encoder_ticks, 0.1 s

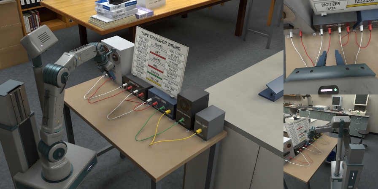R joints -68 8 23 90 -15 60 30, 117 523 180, 18 37 -91, 90 -43 0, 28. Torso joints 293. Base. Camera 975 -922 1086, -36 77 -53, 91 41 -1
1276,2143,2307,3076,1872,2736,2393,28,293,0,0,2048

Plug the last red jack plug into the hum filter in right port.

1280,2124,2314,3047,1903,2814,2376,28,293,0,0,2048
